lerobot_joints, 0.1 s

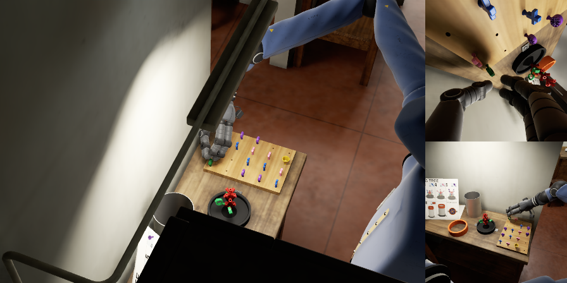R joints 100 53 -106 111 -39 31 14, 706 -87 62, -10 73 -67, -80 34 49, 14, tips 0 -19 177, 15 18 178, -15 17 178. Torso joints 596. Camera 110 1013 1655, 30 -56 -78, -87 -49 2
{"j1.pos": 100.4, "j2.pos": 52.7, "j3.pos": -106.0, "j4.pos": 111.3, "j5.pos": -39.4, "j6.pos": 30.5, "j7.pos": 14.0, "grip.pos": 9, "thumb_x.pos": 0.0, "thumb_y.pos": -18.6, "thumb_z.pos": 176.6, "index_x.pos": 15.2, "index_y.pos": 17.9, "index_z.pos": 177.8, "middle_x.pos": -15.2, "middle_y.pos": 17.2, "middle_z.pos": 178.0, "t1.pos": 596.3}

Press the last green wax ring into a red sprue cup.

{"j1.pos": 99.8, "j2.pos": 52.4, "j3.pos": -106.1, "j4.pos": 110.9, "j5.pos": -39.3, "j6.pos": 30.5, "j7.pos": 13.4, "grip.pos": 9, "thumb_x.pos": 0.0, "thumb_y.pos": -18.5, "thumb_z.pos": 176.6, "index_x.pos": 15.2, "index_y.pos": 17.8, "index_z.pos": 177.9, "middle_x.pos": -15.2, "middle_y.pos": 16.9, "middle_z.pos": 178.1, "t1.pos": 596.2}
